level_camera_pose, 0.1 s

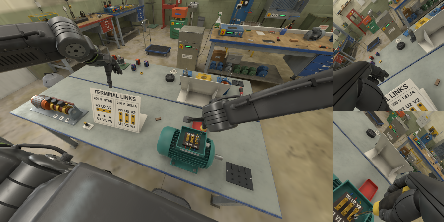R 158 397 257, 7 100 -4, 28 2 96, 22, tips 12 28 104, 18 61 105, 3 65 104, -10 59 102, -23 60 92. L -218 274 412, 0 100 0, -13 0 -99, 81, tips 13 10 103, 18 -89 104, 3 -90 105, -11 -90 102, -24 -88 86. Base. Camera 802, 0 77 64, 100 0 0
R540599314507600496528502596022t500500500i500500500m500500500r500500500l500500500 L445569353500600500487500401081t500500500i500500500m500500500r500500500l500500500 B500500500

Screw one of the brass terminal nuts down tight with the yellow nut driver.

R540599313509600501471502596007t505526489i499484496m500492498l500501500
